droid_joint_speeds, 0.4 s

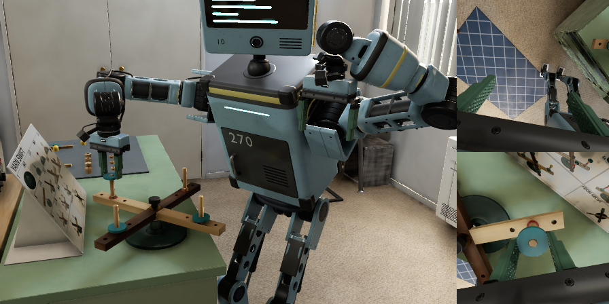R joints 123 48 -96 105 -83 90 44, 489 -241 163, 1 0 -100, 21 -98 1, 43. L joints 165 71 -101 119 -55 114 -126, 320 351 368, 0 -1 -100, 0 -100 1, 110. Torso joints 442. Base. Camera 1241 805 643, -74 -59 -31, -63 78 1

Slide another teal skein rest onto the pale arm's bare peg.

[-0.03, 0.00, -0.01, 0.01, -0.03, -0.03, 0.00, 0.70, 0.00, 0.00, 0.00, 0.00, 0.00, 0.00, 0.00, 0.00, 0.000, 0.000, 0.000, 0.000]
